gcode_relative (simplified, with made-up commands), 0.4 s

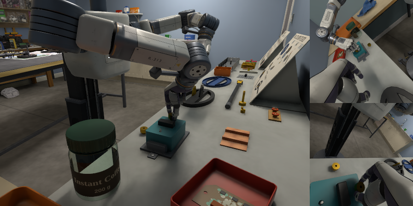R 470 -157 78, 0 0 -100, -71 70 0, 10, tips 15 29 124, 15 64 125, 6 44 63, -10 41 56, -22 41 52. L 458 118 173, 0 0 -100, 0 100 0, 21, tips 15 -22 124, 15 -72 125, 7 -43 74, -10 -41 66, -21 -39 60. Camera 708 -724 354, -44 82 -35, 88 47 -1

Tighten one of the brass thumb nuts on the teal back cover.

T1 G91 G1 X-0.3 Y0.5 Z-0.4 A0.1 B-0.1 C-43.9 S0.0
T1 M100 (ring) -1.0 1.8 -0.4
T1 M100 (little) -0.6 1.7 -1.5
T2 G91 G1 X0.0 Y0.0 Z0.0 A0.0 B0.0 C0.0 S21.3
